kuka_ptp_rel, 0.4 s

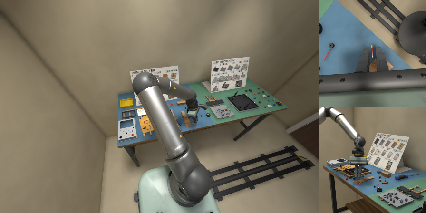R joints -25 55 -62 119 36 43 77, 380 -242 62, -28 -29 -91, -72 69 0, 12. Torso joints 518. Base. Head -14 48. Camera 9 131 727, 64 -16 -75, -24 -97 0

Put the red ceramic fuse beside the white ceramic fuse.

PTP_REL {A1 1.39, A2 0.72, A3 0.59, A4 -0.75, A5 0.53, A6 0.39, A7 0.28}
